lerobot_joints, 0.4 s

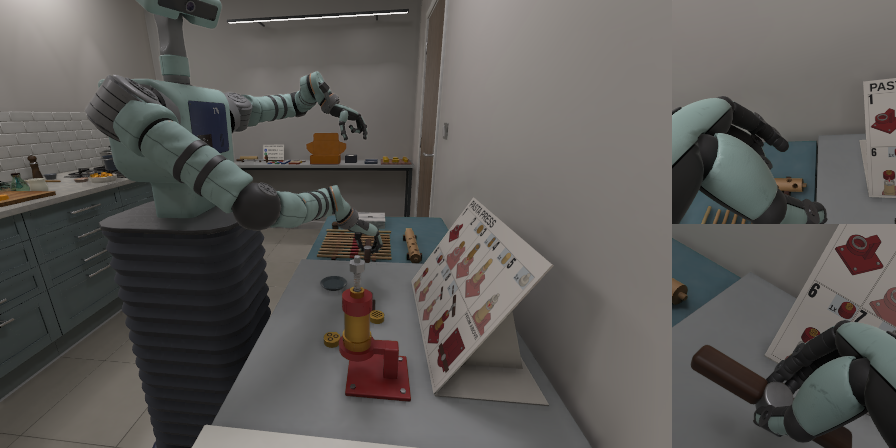R joints 54 16 -72 80 37 -70 114, 486 75 123, 2 34 -94, 100 -5 0, 16, tips 12 23 105, 18 52 106, 3 53 105. L joints 66 80 -45 136 89 -95 142, 438 202 440, 24 -43 -87, -87 -50 0, 34, tips 13 -7 105, 13 -71 105, 5 -36 62. Torso joints 369. Base. Camera 509 -828 499, -12 94 -32, 99 13 -2
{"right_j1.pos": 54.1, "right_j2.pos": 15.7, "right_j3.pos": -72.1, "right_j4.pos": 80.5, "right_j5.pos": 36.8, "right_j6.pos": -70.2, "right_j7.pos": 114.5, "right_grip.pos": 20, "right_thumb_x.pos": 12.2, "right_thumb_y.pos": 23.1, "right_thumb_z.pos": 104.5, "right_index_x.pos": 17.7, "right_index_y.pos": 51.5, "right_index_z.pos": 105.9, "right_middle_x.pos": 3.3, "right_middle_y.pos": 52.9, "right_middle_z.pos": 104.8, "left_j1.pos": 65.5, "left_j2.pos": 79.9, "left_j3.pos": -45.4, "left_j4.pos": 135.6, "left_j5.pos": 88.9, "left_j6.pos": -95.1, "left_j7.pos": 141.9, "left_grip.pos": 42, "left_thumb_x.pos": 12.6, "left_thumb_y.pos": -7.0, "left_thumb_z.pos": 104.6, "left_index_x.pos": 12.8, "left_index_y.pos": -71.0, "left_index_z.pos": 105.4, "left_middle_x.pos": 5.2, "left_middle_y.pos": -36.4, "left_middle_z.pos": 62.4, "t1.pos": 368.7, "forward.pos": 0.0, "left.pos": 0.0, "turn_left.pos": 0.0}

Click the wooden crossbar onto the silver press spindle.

{"right_j1.pos": 56.9, "right_j2.pos": 28.4, "right_j3.pos": -66.2, "right_j4.pos": 98.8, "right_j5.pos": 49.8, "right_j6.pos": -81.0, "right_j7.pos": 114.1, "right_grip.pos": 2, "right_thumb_x.pos": 13.5, "right_thumb_y.pos": 36.2, "right_thumb_z.pos": 100.6, "right_index_x.pos": 17.8, "right_index_y.pos": 42.8, "right_index_z.pos": 103.4, "right_middle_x.pos": 3.5, "right_middle_y.pos": 49.7, "right_middle_z.pos": 103.5, "left_j1.pos": 65.5, "left_j2.pos": 79.9, "left_j3.pos": -45.5, "left_j4.pos": 135.6, "left_j5.pos": 88.8, "left_j6.pos": -95.1, "left_j7.pos": 142.0, "left_grip.pos": 42, "left_thumb_x.pos": 12.7, "left_thumb_y.pos": -7.1, "left_thumb_z.pos": 104.6, "left_index_x.pos": 12.8, "left_index_y.pos": -71.2, "left_index_z.pos": 105.4, "left_middle_x.pos": 5.2, "left_middle_y.pos": -36.2, "left_middle_z.pos": 61.8, "t1.pos": 369.2, "forward.pos": 0.0, "left.pos": -0.1, "turn_left.pos": 0.0}
